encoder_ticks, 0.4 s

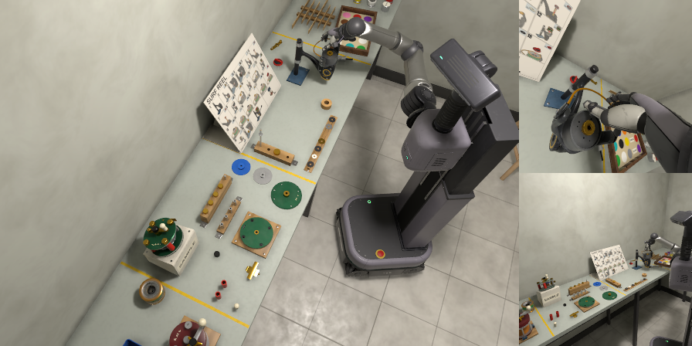R joints 111 106 97 111 -120 -100 58, 336 -522 235, 0 0 -100, 44 -90 0, 37, tips 52 43 95, 22 95 100, 5 90 108, -9 39 83. Torso joints 697. Base. Camera 725 806 1515, -3 -50 -87, -100 6 0
3310,3254,3154,3308,679,907,2704,37,52,43,95,22,95,100,5,90,108,-9,39,83,697,0,0,2048

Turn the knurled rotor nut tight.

3310,3254,3154,3308,679,907,2704,24,52,83,64,21,114,88,4,122,92,-14,118,85,697,0,0,2048
